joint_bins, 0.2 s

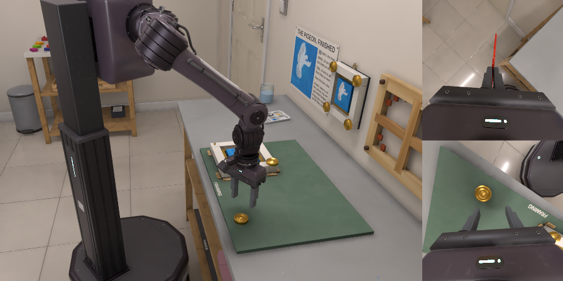R joints 77 127 -119 109 -50 -4 -116, 111 -558 62, 0 0 -100, -8 100 0, 58. L joints -29 98 16 126 -58 -21 136, 439 362 198, 41 8 -91, 18 -98 0, 3. Torso joints 761. Base. Camera -546 -1147 725, 59 66 -47, 75 -66 1

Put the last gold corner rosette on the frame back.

127 133 123 116 134 136 113 134 126 129 128 127 130 128 128 0 129 128 128 128
